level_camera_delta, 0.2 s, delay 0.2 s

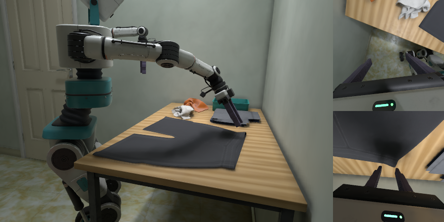R 340 273 992, 49 84 -23, 42 1 91, 50. L -158 72 1526, 0 100 0, 19 0 -98, 128. Base. Camera 1120, 0 22 98, 100 -2 0

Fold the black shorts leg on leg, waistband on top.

R504507499500500499500 L500500500 B500500500
